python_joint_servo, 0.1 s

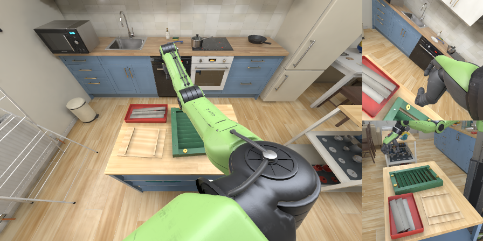R joints 65 18 43 -73 12, 744 -376 357, -1 0 -100, 90 -43 0, 23, tips 16 21 106, 17 74 107, 6 43 74, -10 40 66. Torso joints 903. Base. Head -35 52. Camera 112 -45 802, 51 -35 -79, -57 -82 0
arm.servo_j([1.139, 0.310, 0.751, -1.278, 0.207])
arm.gripper.move(0.023)
arm.move_thumb(0.016, 0.021, 0.106)
arm.move_index(0.017, 0.074, 0.107)
arm.move_middle(0.006, 0.043, 0.074)
arm.move_ring(-0.010, 0.040, 0.066)
torso.move(0.903)
base.move(0.000, 0.000, 0.000)
head.move(-0.609, 0.906)

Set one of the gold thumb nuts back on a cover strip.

arm.servo_j([1.138, 0.309, 0.754, -1.278, 0.207])
arm.gripper.move(0.024)
arm.move_thumb(0.016, 0.020, 0.106)
arm.move_middle(0.006, 0.043, 0.075)
arm.move_ring(-0.010, 0.040, 0.067)
base.move(0.000, 0.000, -0.078)
head.move(-0.608, 0.906)
